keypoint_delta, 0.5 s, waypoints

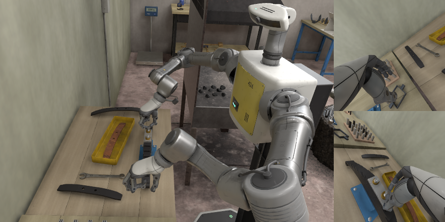R -54 774 1118, 0 100 0, -89 0 -46, 4, tips 17 37 122, 19 65 124, 7 48 70, -11 45 62. L -46 705 659, 0 100 0, 100 0 2, 50, tips 13 -17 134, 26 -84 135, 7 -84 135, -11 -44 72. Base. Camera 939, 3 52 86, 100 -5 0

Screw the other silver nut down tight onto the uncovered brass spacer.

R500510500497500498505500502t500505498i500496498m500500500r500499501 L500500500t499501500i500499500m500499500r500500500
